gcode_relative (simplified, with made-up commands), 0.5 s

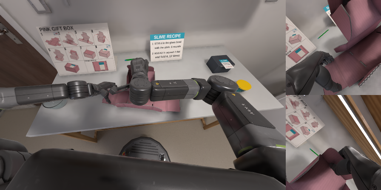R 469 71 970, 61 -3 -79, 77 24 59, 0, tips 18 46 122, 18 58 126, 4 55 127, -13 52 121, -28 50 109. L 395 228 818, -1 -20 -98, -98 17 -3, 81, tips 11 4 123, 21 -92 126, 6 -91 124, -12 -93 121, -27 -95 107. Base. Head 6 54. Camera 98 8 1325, 53 6 -85, 10 -99 -1

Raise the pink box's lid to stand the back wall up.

T1 G91 G1 X66.8 Y-2.3 Z-29.0 A0.8 B17.1 C0.0 S0.0
T2 G91 G1 X0.3 Y0.0 Z-0.2 A0.0 B0.0 C0.0 S65.8
